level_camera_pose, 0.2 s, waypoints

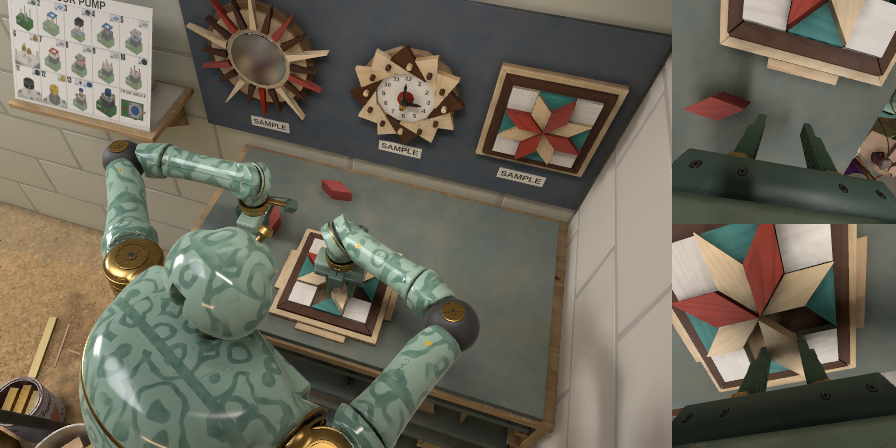R 19 1049 622, 0 100 0, 95 0 -31, 38. L -177 1024 753, 0 100 0, -31 0 -95, 47. Base. Camera 1136, 1 79 61, 100 -1 0
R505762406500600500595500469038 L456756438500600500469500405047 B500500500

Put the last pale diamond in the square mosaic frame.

R505763405500600500595500469028 L456756438500600501469501405047
